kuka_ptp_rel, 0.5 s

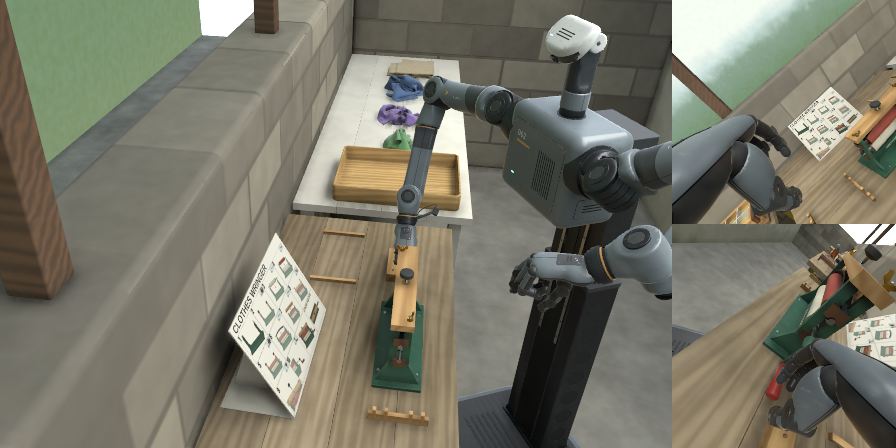R joints 29 85 -93 107 -42 6 84, 319 -263 76, -4 -9 -100, 44 89 -10, 30, tips 17 24 123, 26 70 125, 6 70 125, -13 40 67. L joints 39 145 -74 117 13 51 76, 407 434 512, 22 -19 -96, -74 60 -29, 26, tips 16 -18 124, 26 -75 125, 6 -44 75, -13 -40 67. Torso joints 823. Base. Camera 1028 1175 1225, -26 -80 -53, -95 30 2

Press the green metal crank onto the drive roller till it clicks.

R: PTP_REL {A1 -1.99, A2 -1.26, A3 1.12, A4 -0.59, A5 0.49, A6 -0.66, A7 -1.22}
R: GRIP(30.3)
L: PTP_REL {A1 0.07, A2 0.14, A3 -0.10, A4 0.11, A5 0.03, A6 0.04, A7 -0.07}
